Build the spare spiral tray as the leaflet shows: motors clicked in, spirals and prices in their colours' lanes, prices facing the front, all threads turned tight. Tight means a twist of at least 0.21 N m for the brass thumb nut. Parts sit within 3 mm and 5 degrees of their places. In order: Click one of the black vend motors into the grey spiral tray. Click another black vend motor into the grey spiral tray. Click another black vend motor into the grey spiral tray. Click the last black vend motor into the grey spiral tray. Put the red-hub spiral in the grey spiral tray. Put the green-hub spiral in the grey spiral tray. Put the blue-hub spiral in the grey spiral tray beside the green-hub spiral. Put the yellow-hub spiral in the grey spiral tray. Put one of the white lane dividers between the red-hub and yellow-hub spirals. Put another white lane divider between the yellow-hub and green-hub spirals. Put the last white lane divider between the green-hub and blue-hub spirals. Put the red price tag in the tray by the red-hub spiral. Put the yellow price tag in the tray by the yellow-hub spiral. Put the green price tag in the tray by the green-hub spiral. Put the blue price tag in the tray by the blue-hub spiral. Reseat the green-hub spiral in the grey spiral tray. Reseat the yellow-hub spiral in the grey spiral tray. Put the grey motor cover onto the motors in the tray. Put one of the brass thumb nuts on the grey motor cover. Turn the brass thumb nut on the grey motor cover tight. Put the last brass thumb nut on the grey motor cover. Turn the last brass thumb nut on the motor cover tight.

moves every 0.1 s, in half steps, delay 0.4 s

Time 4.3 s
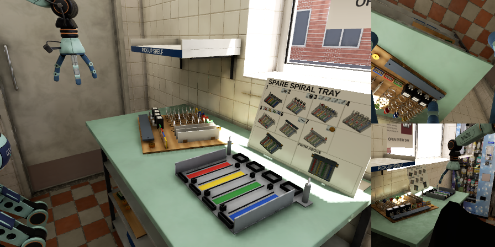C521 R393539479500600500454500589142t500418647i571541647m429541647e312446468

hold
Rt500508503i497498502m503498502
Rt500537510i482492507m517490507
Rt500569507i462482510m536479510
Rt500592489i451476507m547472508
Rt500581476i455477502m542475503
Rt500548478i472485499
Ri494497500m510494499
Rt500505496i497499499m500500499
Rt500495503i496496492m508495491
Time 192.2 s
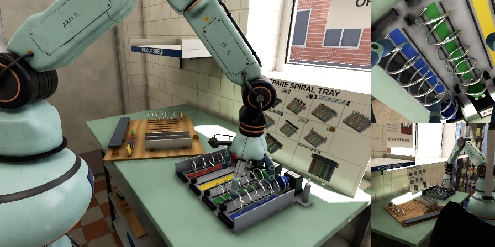C521 R538594386496600508551495586127t500436647i569540646m440539646e482467384

R501510503
R502510501
R502510501
R500508500
hold
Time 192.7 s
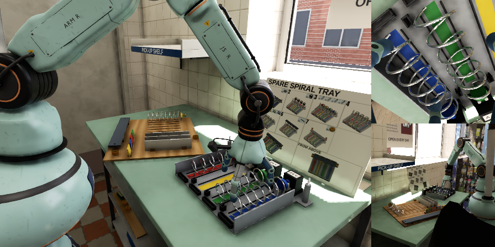C521 R538596386497600508552495585126t500436647i569540646m440539646e483469384

hold
Rt500493500m498501501
Rt500489499m504498503
Rt500486498
Rt500492499m505498503
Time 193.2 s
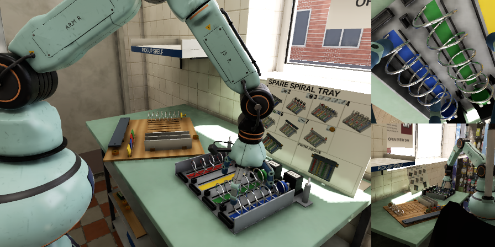C521 R539598386497600508552495585126t500437647i569540646m440539646e484470384

R500500500499500502500t500501500m503497503
Rt500506501m501497502
Rt500507501m496499500
Rm490502498
Rm486504495
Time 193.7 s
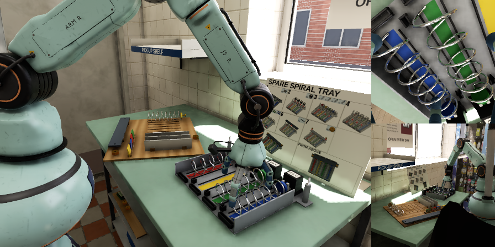C521 R539598387497600507552495585135t500423646i569540646m442540648e484470384

Rm488506495
Rm495502498
Rm499500501
Rm502498502
R500498500
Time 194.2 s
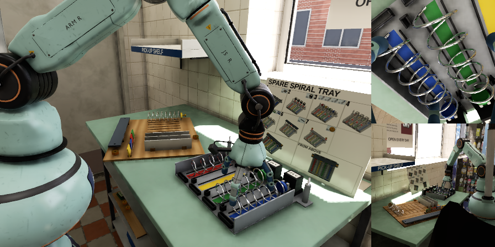C521 R539598386496600507552496585136t500431647i569540646m432541647e484470384

R499490497t500501500m501498501
R497478496m500499500
R499472497t500502500
R501474498t500501500
R501484498
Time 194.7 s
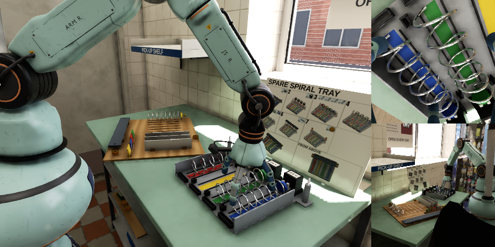C521 R539598386496600507552496585137t500431647i569540646m430542647e484470384

hold
hold
hold
R501500503501500498500
R504498506503500495500
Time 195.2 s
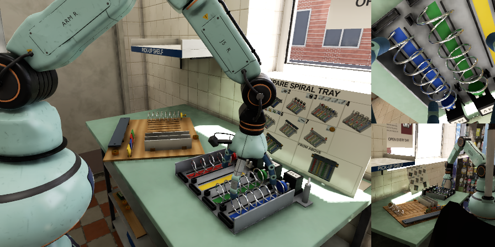C521 R538592386496600507552496585136t500432647i569540646m430541647e481467384

R505498507503500493500
R505500507503500493500
R506500510505500494500
R505502507
R503508504501500498500
R500508500
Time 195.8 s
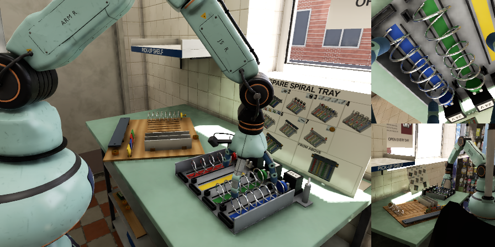C521 R539592387500600509552492585136t500432647i569540646m430541647e480466384

hold
R500500500t500502499
Rt500501499
Rt500502499
Rt500499500
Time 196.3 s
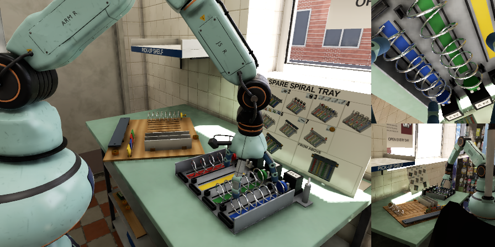C521 R540593388502599511551490585136t500432647i569540646m430541647e481466384

hold
Rt500498501
hold
hold
R500502500
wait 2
Rt500502499
R501500498t500501499
R502500496t500502499
R503500493t500500501
R503500493t500499501
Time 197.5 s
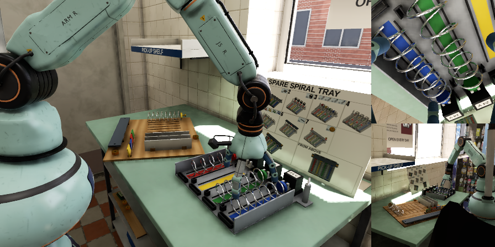C521 R540593388502599511551490585136t500432647i569540646m430541647e481466384

R503500493
R504500491t500498500
R503500493t500499500
R503500495
hold
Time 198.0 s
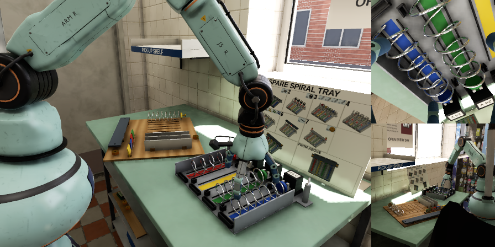C521 R541593387502599511551490585136t500433647i569540646m430541647e481467383

hold
hold
R499492502499500502500t500490500m502498500
R496484503
R490488506497500505500
R485496508498498508500t500497500
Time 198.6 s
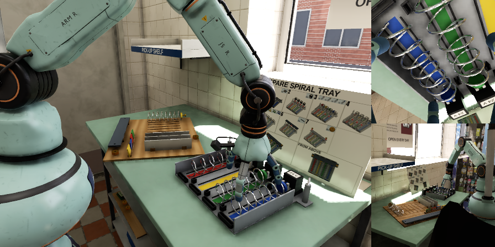C521 R542593385502599511551490585136t500432647i569540646m430541647e481467383

R486504507498498508500
R488508506497500505500
R494506504498500504500
hold
hold
